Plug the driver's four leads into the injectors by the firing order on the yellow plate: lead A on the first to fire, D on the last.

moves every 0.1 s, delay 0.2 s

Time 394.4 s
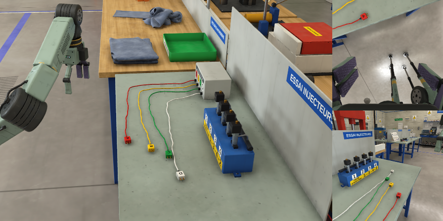C528 R426645569500600500482500402120e408627492

hold
B504500503
B514500510
B527501519
B540501529
B551502537
B559502543
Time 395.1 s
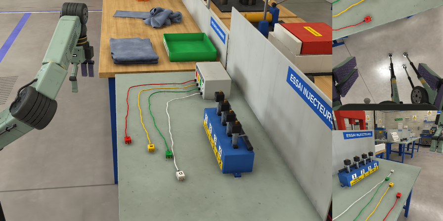C528 R434645574500600500487500401120e420627496

B564503546
B564503546
B563503545
B557503541
B550502536
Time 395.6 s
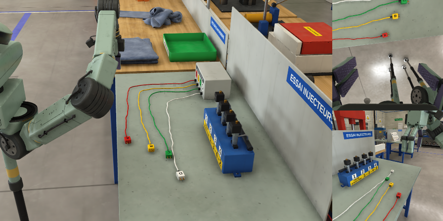C528 R459645594500600500503500400120e458627515

B539502529
B525501519
B511500509
hold
hold
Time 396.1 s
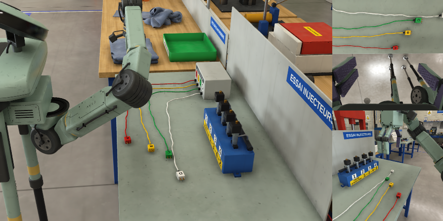C528 R472645607500600500512500401120e478627528

hold
hold
hold
hold
R499505499500503500495
R498511498500507500486
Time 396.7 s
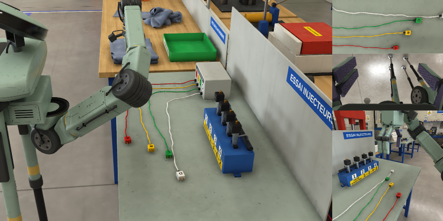C528 R471645607500600500512500401120e477627528

R498517496500512500500
R497522495500516500475
R497525494500517500500
R496526494500518500465e500507486
R497526494500518501500e501509487
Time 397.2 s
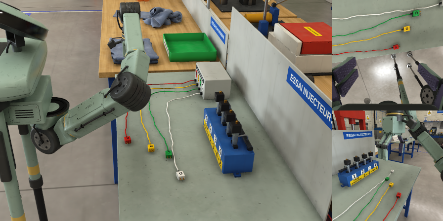C528 R470654605501600500489500401120e476628522

R497526494500518501460e503511488
R496527494500518500465e502510488
R496527494500519500465e503511489
R496527494500519500500e501509489
R497526495501518500476e502511490
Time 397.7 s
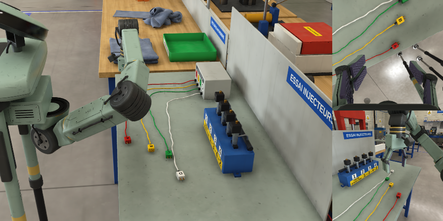C528 R468669602500600500456500410083e477633516

R497526495500518500500e502510490
R497527495500518500488e504513492
R497527495500518500500e507517494
R497527496500518500493e508518495
R498526496500518500500e503511494
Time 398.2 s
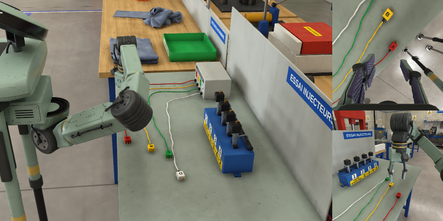C528 R467683599500600500429500430052e479640511

R498526496500518500497e500507492
R498527496500519500500e502511493
R498527497501518500500e506518496
R498526498501517500500e504513496
R499523498500516500500e501505496
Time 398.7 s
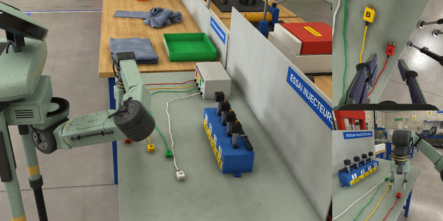C528 R466698597500600500410500457046e481647508

R499517498500512500500e498500497
R499512499500508500500e499500498
R500506499500504500500
R500501500
hold
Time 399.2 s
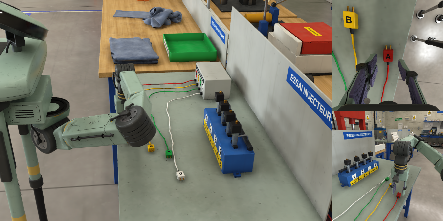C528 R465706596500600500403500476046e481648507

hold
R500500500
R500501500500500500495
R500506500
R499512500500500500492
R499514500500499500500
R499512501
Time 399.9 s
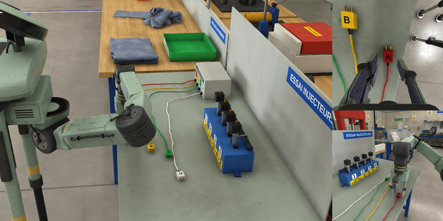C528 R465708596500600500403500476038e482649507

R499507500
R500503500
hold
R500500500500500500476
hold
hold
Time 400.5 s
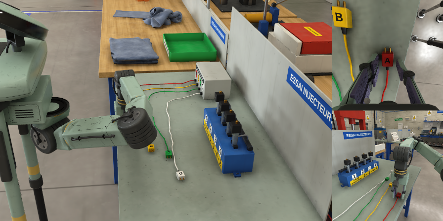C528 R465712596500600500403500475038e482650508

hold
hold
hold
hold
hold
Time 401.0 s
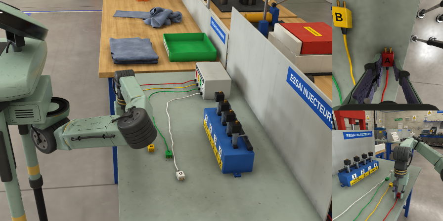C528 R465712596500600500403500475023e482650508

R501498500
R503490501500498500500
R507481502500496500500
R514476504500490500500
R522474506500485500500
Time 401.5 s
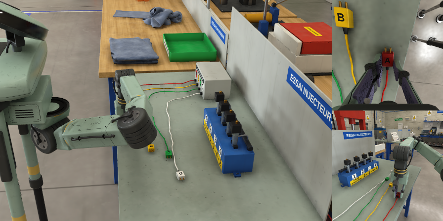C528 R466709597500600500404500473023e482649508

R526473507500482500500
R527472507500482500500
R529473507500481500500
R530475508500481499500
R532479508500481499500
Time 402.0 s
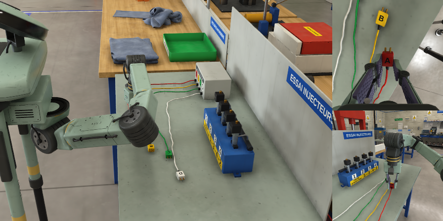C528 R478694600499600500415500447023e484650511

R533481509500481499500
R535484509500481499500e505498516
R536487510500481499500e501489515
R538488510500481499500e502490516
R539489510500481499500e505497518
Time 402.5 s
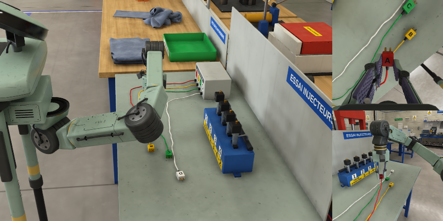C528 R495684604499600500439500421023e487649519

R538491510500481499500
R539491510500481499500
R539490510500481499500
R538490510500481499500
R539491510500481499500
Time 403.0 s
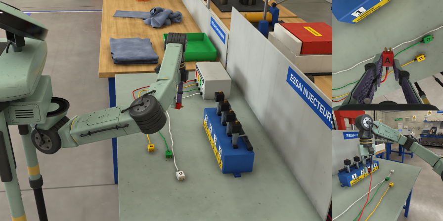C528 R516678610499600500470500405023e490649531

R539492510500481499500
R537494508500482498500
R533496507500484498500
R526498505501488498500
R519499503500492499500
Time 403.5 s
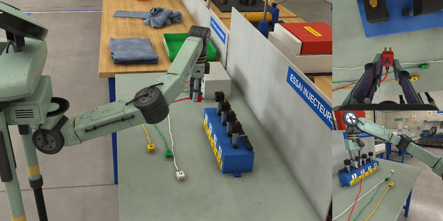C528 R535674614499600500503500400023e491648546

R510500501500496499500
hold
hold
hold
hold
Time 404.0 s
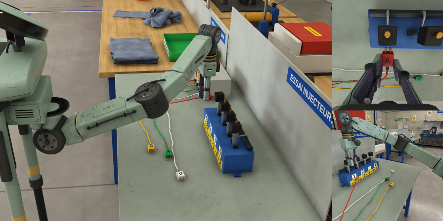C528 R542674615500600500514500401023e491648549

R502500501500499500500
R504501501
R504501501
R504500501
R505499501
R505500501
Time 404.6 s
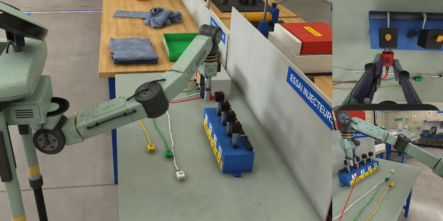C528 R543674616500600500514500401023e491648551

R505500500
R505500500
R505500501
R506500501
R507500501
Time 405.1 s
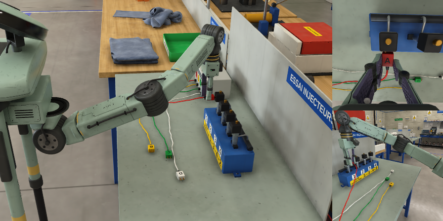C528 R545674616499600500515500401023e491648553

R508501501
R508501501
R506501501
hold
hold
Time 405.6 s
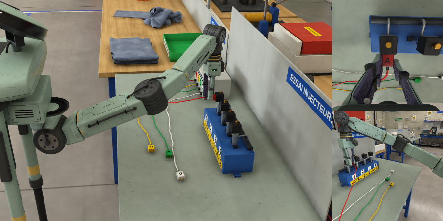C528 R546674616499600500515500401023e491648555

R503501500
R501501500
R500500500
R499500500
R499500500500500500500
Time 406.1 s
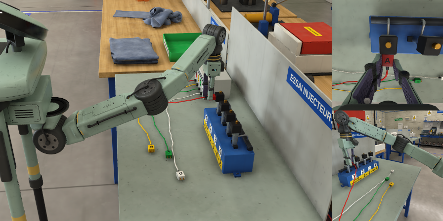C528 R546674616500600500515500401023e491648554

hold
hold
R499500500500500500510
hold
hold
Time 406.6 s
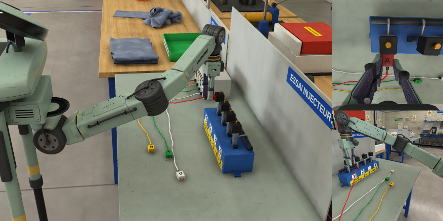C528 R546674616500600500515500401024e491648553

hold
R499496499500500500506
R496488499
R490481497500502500509
R480480492500508500500
